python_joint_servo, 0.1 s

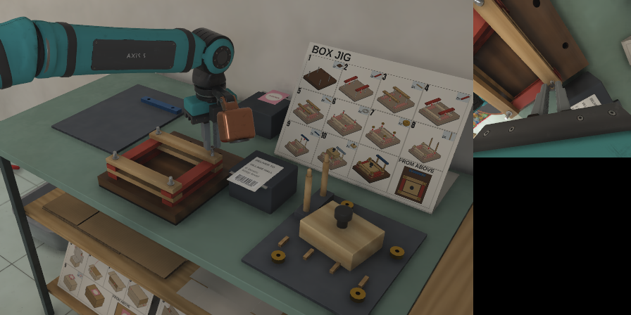R joints 22 2 103 0 75 103, 627 -224 111, 0 0 -100, 83 -56 0, 14. Base. Camera -252 -759 730, 74 40 -54, 47 -88 -1
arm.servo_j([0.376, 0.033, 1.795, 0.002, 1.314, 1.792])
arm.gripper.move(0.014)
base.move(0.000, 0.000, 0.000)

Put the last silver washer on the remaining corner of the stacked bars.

arm.servo_j([0.376, 0.035, 1.799, 0.001, 1.308, 1.792])
arm.gripper.move(0.000)
